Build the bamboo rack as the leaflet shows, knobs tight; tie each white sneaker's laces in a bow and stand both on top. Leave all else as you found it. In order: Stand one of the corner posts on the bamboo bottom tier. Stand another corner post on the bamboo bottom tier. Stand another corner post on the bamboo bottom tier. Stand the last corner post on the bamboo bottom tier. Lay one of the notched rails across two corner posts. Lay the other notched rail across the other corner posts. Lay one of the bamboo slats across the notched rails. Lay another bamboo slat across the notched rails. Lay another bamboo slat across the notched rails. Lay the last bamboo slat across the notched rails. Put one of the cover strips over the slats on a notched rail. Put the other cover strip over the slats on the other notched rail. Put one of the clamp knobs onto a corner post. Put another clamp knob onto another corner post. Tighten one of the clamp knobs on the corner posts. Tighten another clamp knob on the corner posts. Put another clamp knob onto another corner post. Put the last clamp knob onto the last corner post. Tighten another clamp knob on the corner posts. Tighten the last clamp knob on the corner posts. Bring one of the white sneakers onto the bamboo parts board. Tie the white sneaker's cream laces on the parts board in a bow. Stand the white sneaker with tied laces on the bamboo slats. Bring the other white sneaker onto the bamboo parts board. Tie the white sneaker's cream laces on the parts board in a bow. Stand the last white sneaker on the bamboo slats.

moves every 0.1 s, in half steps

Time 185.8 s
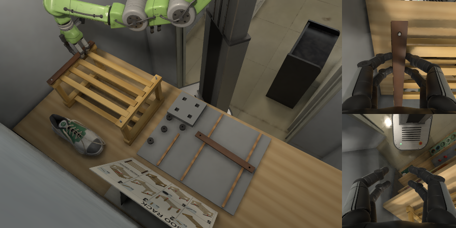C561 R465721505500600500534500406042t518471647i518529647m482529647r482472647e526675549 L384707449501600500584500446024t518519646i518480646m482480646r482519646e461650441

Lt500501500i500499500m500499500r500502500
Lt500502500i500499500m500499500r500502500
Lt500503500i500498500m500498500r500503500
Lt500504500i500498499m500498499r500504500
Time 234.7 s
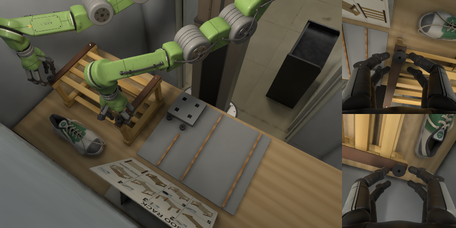C561 R356703411500600500486500401041t518472647i518528647m482528647r482472647e424648449 L441703363500600500404500526041t519528647i518472646m482472647r482528646e510648399

R505498484500384500500 L488498502498384501500
R509496486500382500500 L487498497498384501500
R513496486500382500500 L488498495499382503500
R517498489498382501500 L491498491499382503500
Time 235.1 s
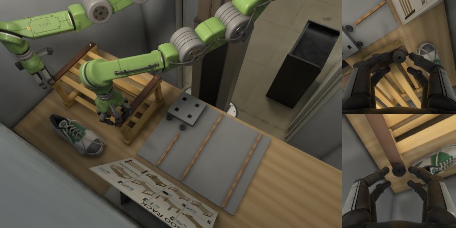C561 R357703407500600500566500425041t518472647i518528647m482528647r482472647e424645447 L437703362500600500417500445041t519528647i518472646m482472647r482528646e506650398

R520498492498384501500 L494498489501384502500
R521498496500384500500 L496498488501384502500
R521496498500384500500 L500498487500382500500
R521496502500384500500 L503498485498384501500
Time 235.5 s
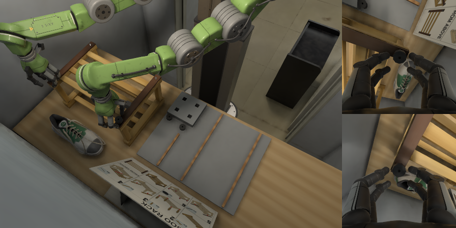C561 R360703406500600500600500500041t518472647i518528647m482528647r482472647e426644447 L436703360500600500487500401041t519528647i518472646m482472647r482528646e504650395

R522498507500382500500 L506498486498384501500
R521498510500384500500 L509498486499384503500
R520498512500384500500 L511498487501382502500
R515498515500384500500 L515498490500384500500
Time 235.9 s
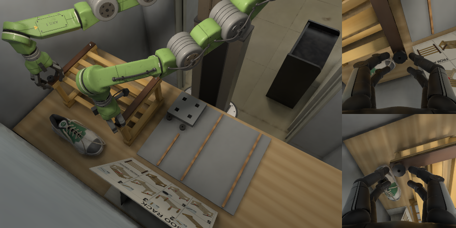C561 R364703407500600500566500575041t518472647i518528647m482528647r482472647e430643449 L436703356500600500566500425041t519528647i518472646m482472647r482528646e504651394

R511498517500382500500e506498508 L518498491500382500500e499498494
R507498519500382500500e505498509 L520498494498382501500
R504498521500384500500e502502508 L520498499498384501500e504506498
R501498520500384500500e497500506 L520498503501384502500e510514502
